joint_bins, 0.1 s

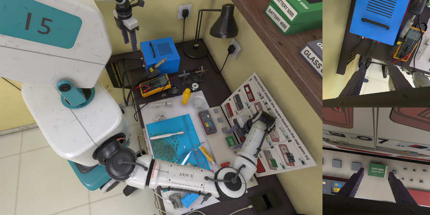R joints 89 55 -98 66 95 -82 37, 533 -437 54, -3 3 -100, -43 -90 -1, 69. L joints 126 53 -109 106 113 -94 50, 423 259 250, 0 0 -100, 0 -100 0, 60. Torso joints 303. Base. Camera 82 -364 898, 31 33 -89, 75 -66 2

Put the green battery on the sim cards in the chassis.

128 128 128 127 128 128 127 138 128 128 128 128 128 128 128 120 128 128 128 128
